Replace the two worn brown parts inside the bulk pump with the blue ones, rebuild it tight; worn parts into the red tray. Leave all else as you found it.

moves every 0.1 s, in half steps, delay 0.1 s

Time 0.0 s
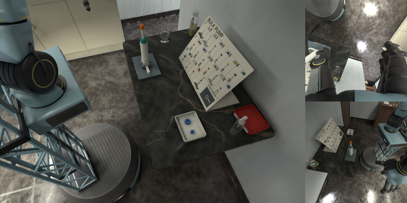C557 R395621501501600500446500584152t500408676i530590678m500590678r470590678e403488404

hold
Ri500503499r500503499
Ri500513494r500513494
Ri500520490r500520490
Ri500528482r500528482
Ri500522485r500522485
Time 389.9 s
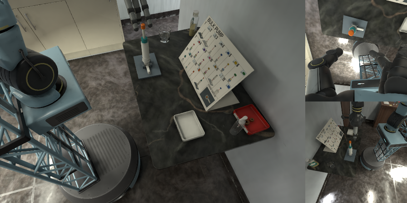C557 R470608439501600501551500414081t500447676i530623659m500551678r470624657e404477367

R486486485499464502500
R494494495499484502500
hold
R500500500500500500500
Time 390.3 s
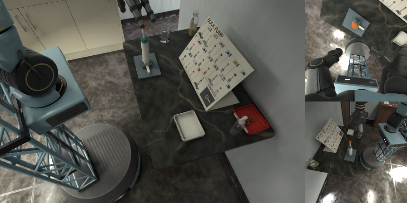C557 R468606437500600500565500424081t500447676i530623659m500551678r470624657e402476364

hold
hold
hold
hold
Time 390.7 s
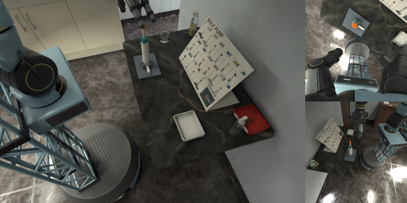C557 R468606437500600500565500424081t500447676i530623659m500551678r470624657e402476364

hold
hold
hold
hold
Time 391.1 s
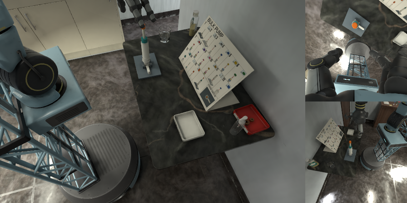C557 R468606437500600500565500424081t500447676i530623659m500551678r470624657e402476364

hold
hold
hold
hold
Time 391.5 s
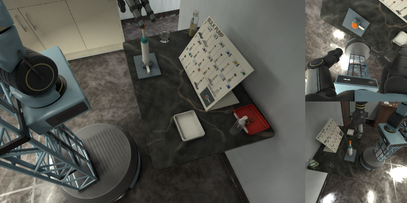C557 R468606437500600500565500424081t500447676i530623659m500551678r470624657e402476364

done
